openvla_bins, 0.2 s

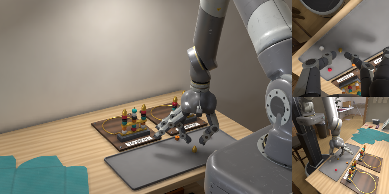R 164 134 1439, -3 91 42, -99 -9 12, 23, tips 0 -24 175, 30 124 158, 0 22 178, -30 125 157. Camera 782, 3 -91 -42

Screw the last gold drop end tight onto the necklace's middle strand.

128 132 130 128 128 128 39 128 128 128 128 128 128 128 128 128 128 128 128
